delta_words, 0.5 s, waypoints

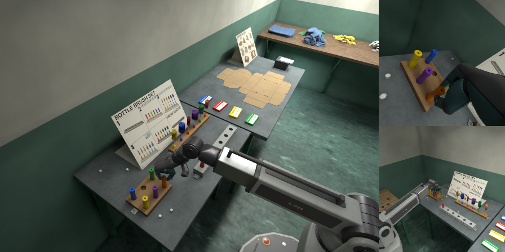R -63 790 544, 1 100 0, -99 1 14, 3, tips 15 32 121, 16 64 122, 6 35 85, -8 31 76, -18 32 68. Base. Camera 874, 4 66 75, 100 -6 0

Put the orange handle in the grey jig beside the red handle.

R right 2 up 40 away 2 close 3t501513496i502485497m501497493r500498493l502499492 B500500500
